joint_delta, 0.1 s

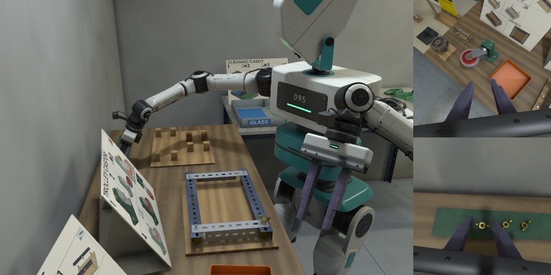R joints 71 69 -81 77 -117 61 52, 567 -574 29, 38 -29 -88, -59 -80 1, 50. L joints 77 63 -46 113 -110 107 53, 504 364 270, 48 13 -87, 26 -97 0, 43. Torso joints 376. Base. Camera 1032 738 728, -52 -75 -41, -82 58 -2

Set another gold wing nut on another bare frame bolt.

R499501500500502497494460 B500500500
